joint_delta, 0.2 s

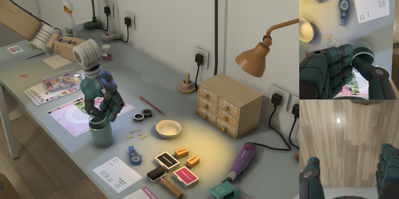R joints 54 15 60 17 -113 -81, 662 -241 967, 0 0 -100, 0 100 0, 156, tips 0 -96 181, 43 93 184, 14 93 184, -14 93 184, -43 93 184. L joints 21 42 87 30 -106 81, 507 516 885, 2 19 -98, -17 -97 -19, 0, tips 0 19 182, 43 -1 177, 14 -1 177, -14 -1 177, -43 -1 177. Torso joints 566. Camera 1581 -111 1765, -66 51 -56, 62 79 -1

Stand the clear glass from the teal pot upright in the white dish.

R500501500500500500500 L520543444620507492500t500485494i500506497m500506497r500506497l500506497
